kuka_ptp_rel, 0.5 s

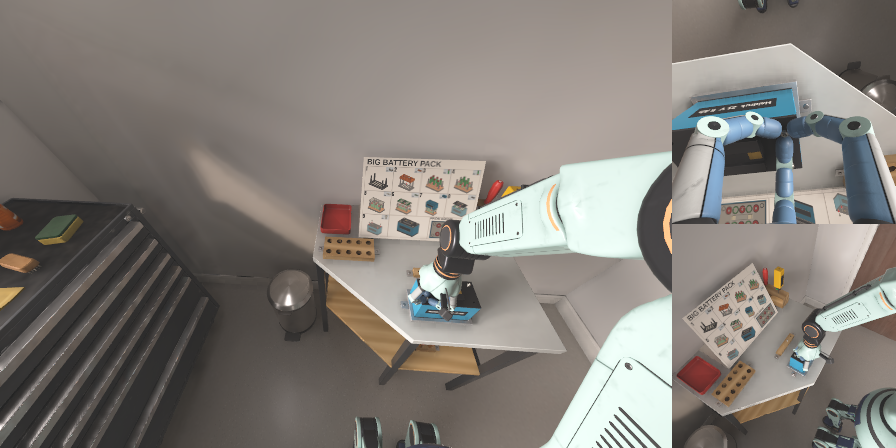R joints 2 10 128 1 33 -55, 346 -10 98, 0 1 -100, 62 78 0, 8, tips 0 -12 133, 11 6 133, -11 7 133. Torso joints 253. Base. Camera 54 215 682, 69 5 -72, 7 -100 0

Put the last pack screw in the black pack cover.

PTP_REL {A1 0.18, A2 -2.60, A3 -0.74, A4 0.04, A5 2.82, A6 0.82}
GRIP(14.2)
SET_thumb({thumb_x 0.0, thumb_y -3.3, thumb_z 0.8})
SET_index({index_x 1.9, index_y 0.8, index_z 0.0})
SET_middle({middle_x -2.1, middle_y 1.6, middle_z -0.6})
